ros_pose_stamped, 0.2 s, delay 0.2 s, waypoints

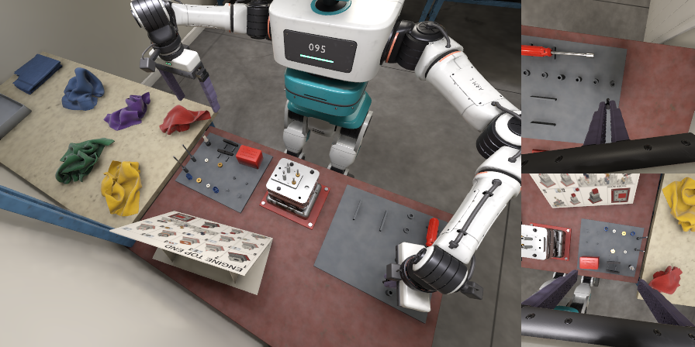R 382 -285 358, 0 0 -100, 0 -100 0, 128. L 573 399 125, 1 1 -100, 96 27 1, 9. Base. Camera 724 209 866, -35 -34 -88, -47 87 -15
right_pose: {position: {x: 0.3825, y: -0.2854, z: 0.3584}, orientation: {x: -1.000, y: 0.000, z: 0.000, w: 0.001}}
right_gripper: {position: 0.1280}
left_pose: {position: {x: 0.5733, y: 0.3992, z: 0.1249}, orientation: {x: 0.605, y: 0.796, z: 0.005, w: 0.002}}
left_gripper: {position: 0.0089}
base: {forward: 0.0000, left: 0.0000, turn_left: 0.000}

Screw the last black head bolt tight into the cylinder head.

right_pose: {position: {x: 0.3835, y: -0.2855, z: 0.3590}, orientation: {x: -1.000, y: 0.000, z: 0.000, w: 0.001}}
left_pose: {position: {x: 0.5532, y: 0.3314, z: 0.1449}, orientation: {x: 0.341, y: 0.940, z: -0.001, w: 0.001}}
left_gripper: {position: 0.0000}
base: {forward: -0.0001, left: 0.0002, turn_left: -0.001}
